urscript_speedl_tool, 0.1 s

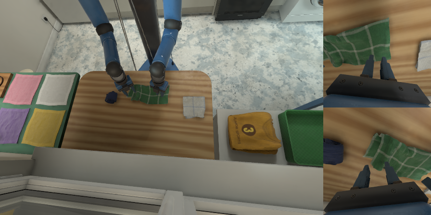R -300 818 389, 6 99 -11, 90 0 44, 43. L -107 822 370, -6 99 -12, 90 0 -44, 22. Base. Camera 1028, -11 94 32, 99 12 0

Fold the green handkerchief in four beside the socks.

speedl(in_tool([-0.032, 0.017, 0.028, 0.10, 0.03, 0.60]), a=5) # right
rq_move(137) # right
speedl(in_tool([-0.017, 0.059, 0.047, -0.02, 0.01, 0.12]), a=5) # left
rq_move(217) # left
set_base([0.000, 0.000, 0.00])
